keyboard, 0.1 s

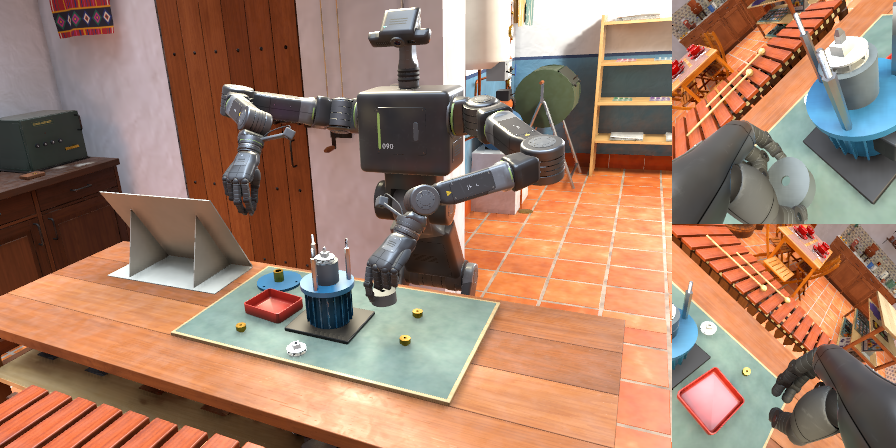R -243 404 1308, 0 100 0, -33 0 -94, 11, tips 15 34 124, 24 60 125, 6 60 126, -10 40 66, -21 39 60. L 62 564 1121, -7 99 8, 72 0 69, 36, tips 15 -11 124, 15 -78 125, 6 -45 63, -10 -42 56, -22 -42 51. Base. Camera 1519, -2 33 94, 100 7 0

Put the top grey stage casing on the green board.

L> d1 f16 x15
